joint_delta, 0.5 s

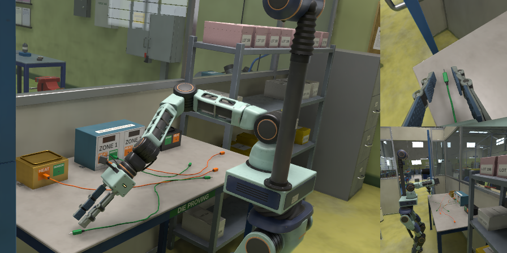R joints -4 82 71 112 45 -43 71, 347 557 875, 23 67 -71, 94 -33 -1, 41. Torso joints 383. Base. Camera -567 1318 1515, 56 -78 -27, -79 -61 11

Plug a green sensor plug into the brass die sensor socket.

R486534476477458503510495 B500500500
